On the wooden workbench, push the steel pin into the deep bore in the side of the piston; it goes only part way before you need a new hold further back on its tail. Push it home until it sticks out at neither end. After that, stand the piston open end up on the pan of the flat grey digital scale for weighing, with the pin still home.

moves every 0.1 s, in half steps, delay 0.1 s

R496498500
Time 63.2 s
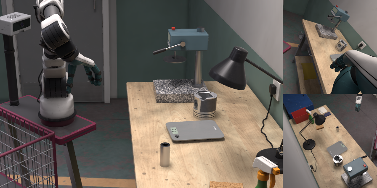C522 R449646635500600500566500575096t515488623i521606624m504606625r487607622e412590704

hold
Re485502494
Re477502492
Re475502491
Rt500501500i500499500m500499500r500499500e477502492
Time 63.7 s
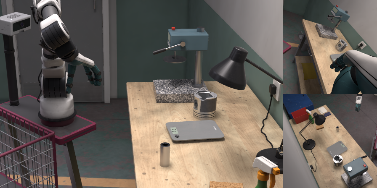C522 R449646635500600500566500575096t515488623i521606624m504606625r487607622e409590703

R502500501496502498500t500512501i500488501m500488500r500488500
R511504506493504496500t500511501i500487501
R524508511488508496500t500513501i500487501m500488500r500489500
R532514513485510494500t500506500i500495500m500495500
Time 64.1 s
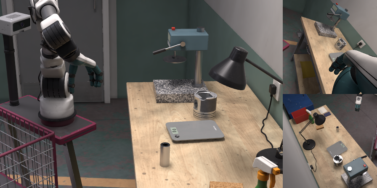C522 R451647636501600497567502574081t515498624i521594625m504596625r487596622e406589704

R542520516477514492500t500505500i500497500m500495500r500495500
R551526519472518489500t500504500m500499500
R558528522470520488500t500511500i500494500m500497500
R563528523470520488500t500501500i500499500m500499500
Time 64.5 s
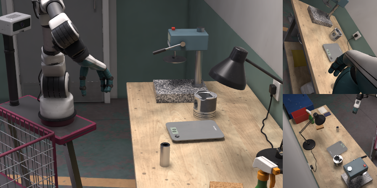C522 R461652639505598480576509565070t515505624i521589626m504591625r488590622e408585715

R561528522470518488500t500498500i500501500
R560530523470518488500
R562530524468520487500
R563530523468520487500
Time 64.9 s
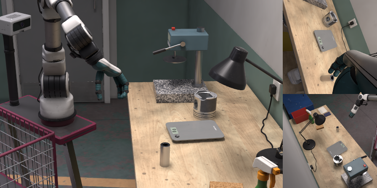C522 R475659643508591458585516551069t515505624i521589626m504590625r488590622e409582728

R563532523467520489500
R563534523469520490500
R561538522470518488500
R564544521468518487500
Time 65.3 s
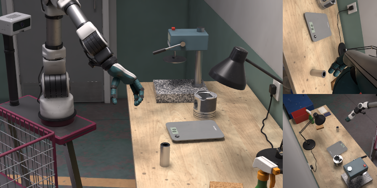C522 R489666647507578438592519533070t515505624i521589626m504590625r488590622e410581737

R556538519473516490500
R536528513482512495500e505502478
R520526509488510498500e495504463
R519520508488508496500e487506452
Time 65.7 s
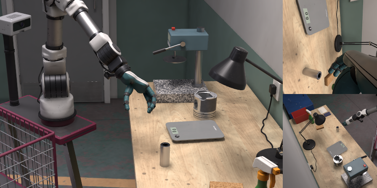C522 R499673649503567426596518520070t515505624i521589626m504590625r488590622e412581736

R527510510488506493500e491506454
R537516511484506491500e505510448
R552534517478512490500e525522416
R562546520472518489500
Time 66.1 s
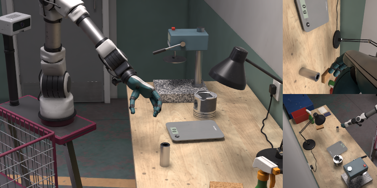C522 R506678651501558419598516512070t515505624i521589626m504590625r488590622e411582726

R566550522469520490500
R565550519469518490500
R565552519469518490500e615580396
R554550513471518491500e615584417
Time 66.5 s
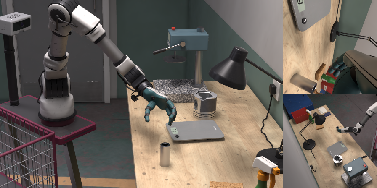C522 R520688655492540409600509496070t515505624i521589626m504590625r488590622e426592703

R538548500473516492500
R520544488479512493500
R503534481485508494500
R497522485490506497500
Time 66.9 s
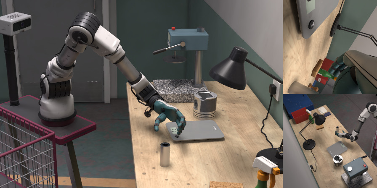C522 R527698654484525404599502484070t515505624i521589626m504590625r488590622e446608690

R496508491
hold
hold
hold
hold
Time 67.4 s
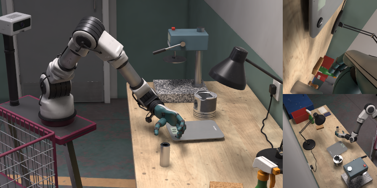C522 R527700652483522404598500482070t515505624i521589626m504590625r488590622e450611688

hold
R494494499
hold
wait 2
R495504484t500505500i500496500m500495500r500495500e497512485
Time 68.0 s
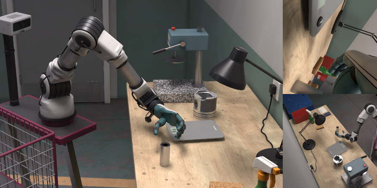C522 R526700652483522404598500482070t515505624i521589626m504590625r488590622e450611688

R493514467e494518474
R491522445i500496500m500495500r500495500e492524468
R489526435501498498500t500503500m500499500e491526466
R487524436t500511500i500494500m500497500e488522468
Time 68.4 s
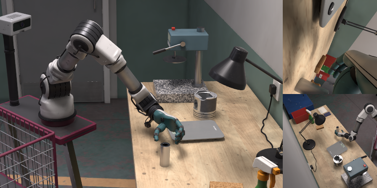C522 R525704644482522404598500482061t515509624i521585626m504585625r488585622e449614683

R489516449t500503500i500498500m500499500e489518474
R491510459t500509499i500494499m500496499
R491504470t500495500i500502500m500500499
R492502485i500502500m500501500
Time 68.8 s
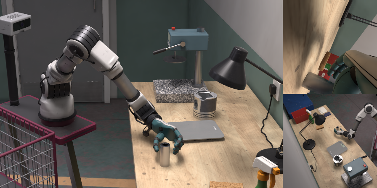C522 R524708634483523404598500483049t515517624i521580625m504582625r488584622e446618678

hold
Rt500497500m500501501
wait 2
R498496499
hold
R500496496
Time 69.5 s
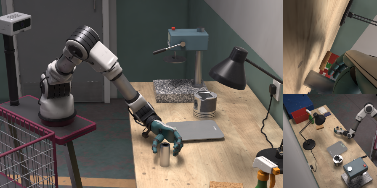C522 R524708632483523404599500483058t515511624i521583625m504584626r488584622e446618677

R502496496t500505500i500495500m500495500r500495500
hold
Rt500505500i500495500m500495500r500495500
Rt500504500i500495500m500494500r500495500
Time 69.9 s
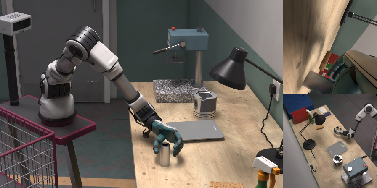C522 R524708632483523404599500483050t515514624i521579625m504580626r488580622e446618677

Rt500504500i500495500m500494500r500495500
Rt500504500i500495500m500494500r500495500
Rt500504500i500495500m500494500r500495500
Rt500504500i500495500m500494500r500495500
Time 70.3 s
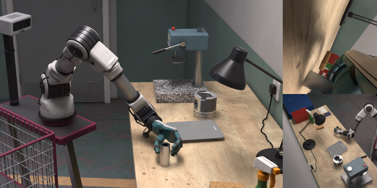C522 R524708632483523404599500483039t515519625i521573625m504573626r488574622e446618677

Rt500504500i500495500m500494500r500495500
Rt499500500i500495500m500494500r500495500
Ri500495500m500499499r500495500
Rt500507498i500497499m500497498r500493500
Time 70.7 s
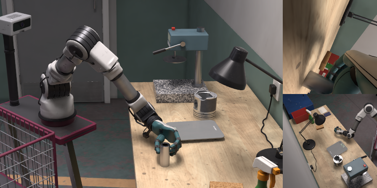C522 R524708632483523404599500483033t515520625i521568626m504568626r488569622e446618677

Rt501518496i500494498m500496498r500495500
Rt503528493i500489497m500493498r500496499
Rt503528492i499488496m500493498r500494498
Ri499487496m500492497
hold
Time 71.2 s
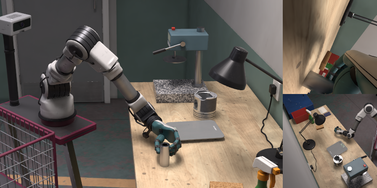C522 R524708632483523404599500483030t515522624i521567625m504568625r487567622e446618677

Rr501494498
Rm501492498
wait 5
R498476504504502497500
R501454507510506494500e480472516
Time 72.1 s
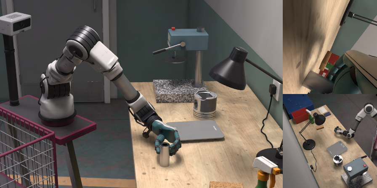C522 R524708632483523404598500483030t515522624i521567625m504567625r487567622e445617678

R501440519517512489500t499527492r500496499
R501438528525516484500
R503442536527516483500
R502450538529516484500t496526492i500486496e476466528
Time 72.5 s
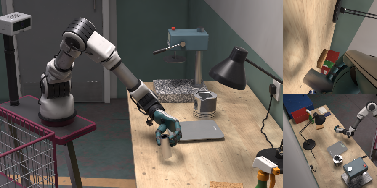C522 R525699636478536409597496475030t519522624i520568625m504566625r487565622e441610683

R504458543529516484500
R505464546529516484500
R504476552529516484500
R504484556529516484500e492488514
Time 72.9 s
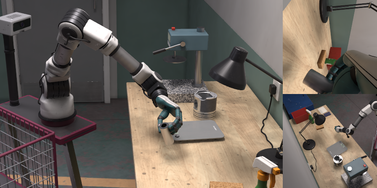C522 R526692645473557422592492463030t518522624i521568625m504567626r487565622e437603690

R504488556529516484500t496526492r501496499e494494506
R504488556529516484500
R504490556529516484500
R504490556529518484500
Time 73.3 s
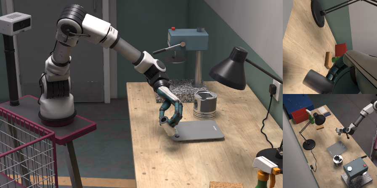C522 R527690658473575440586491450030t517522624i521567625m504567626r488565622e435601692

R503490554529518484500
R504490556529516484500e491498500
R502490556529516484500
R502492556531516485500t498522493i500490497m500490497r500494498
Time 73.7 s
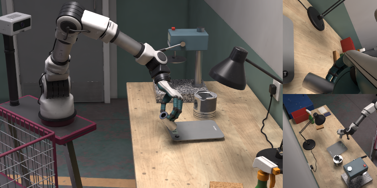C522 R528690671477589461578493438022t515527623i521562624m504566626r488566622e433599694

R502500560531516485500t503507498i500495499m500495498
R501504562529516484500t504505499i500495499m500496499
R501502553525514486500t502488507i500505504m499500503r500498501
R499498527t501490506i500504503
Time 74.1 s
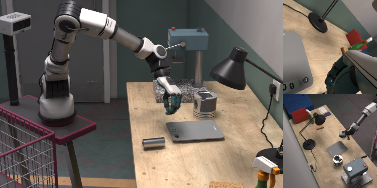C522 R530691684484597483569499428000t514546618i521554622m505556622r488560620e431598695

Rt500493505i500502502m500499502r500498501
Rt500502501i500496500m500495500r500496500
Ri500496500m500495500r500496500
Rt500505500i500496500m500495500r500496500
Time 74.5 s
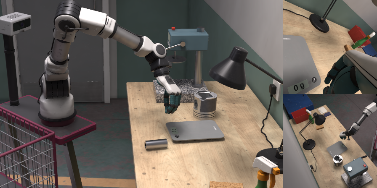C522 R530691688486598489567502426002t515538624i521556625m504554625r488556621e431598695

Rt500494500i500505500m500508500r500506500
R492498493502504496500t500480500i500519500m500519500r500519500
R487500486504510493500t500470500i500526500m500531500r500525501
R483502477504514488500i500523500
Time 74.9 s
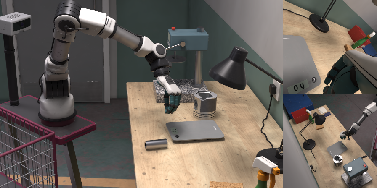C522 R530691688487599490566501425011t515534624i521560625m504560625r488561621e430598695

R479502471505518487500r500512500
R476504469508520486500r500506499
R476504469508520486500
R476504469507522483500r500502500
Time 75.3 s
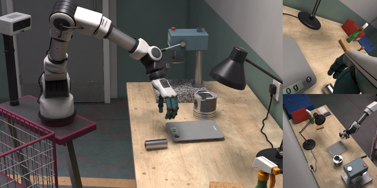C522 R526692682495600495557499418057t515511624i521583625m504583625r488582622e426596696

R476504469507520483500e478498495
R474510463506520485500e478502490
R473516462508520486500e483502489
R470522459508520486500e483504489
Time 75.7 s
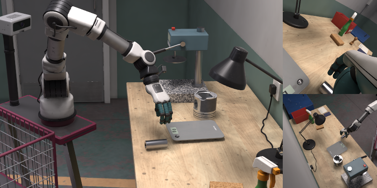C522 R522694675506600500543498410058t515510624i521583625m504584625r488584622e421595695

R469526456506520485500e483508484
R468530458506520485500e486510479
R471532462507518488500
R478540470505514491500
